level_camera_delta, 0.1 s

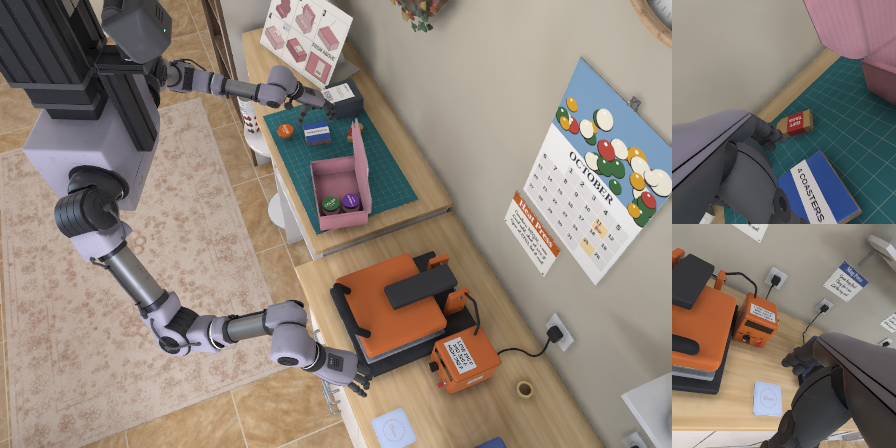R -20 1273 417, 0 100 0, 100 0 -7, 96, tips 15 -12 123, 26 105 124, 5 106 125, -16 106 122, -40 102 103. L -109 1406 1376, 0 100 0, -98 0 -20, 96, tips 15 12 123, 26 -106 124, 5 -106 126, -11 -40 66, -27 -37 60. Base. Camera 1497, -2 83 55, 100 3 0

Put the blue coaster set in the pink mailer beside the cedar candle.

R500500500t500500500 L501514499500500500500t500500500i500500500m500500500r500500500l500500499 B500500500
